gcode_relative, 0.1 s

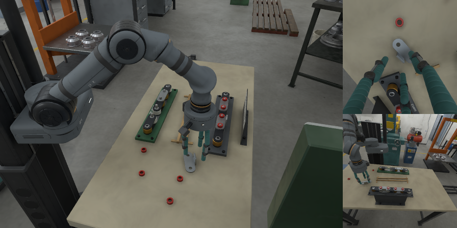R 572 -78 912, -1 1 -100, -100 -10 1, 62. Base. Camera 489 -710 1581, -1 78 -62, 100 0 -1

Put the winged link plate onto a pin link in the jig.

G91 G1 X0.1 Y-0.6 Z-0.4
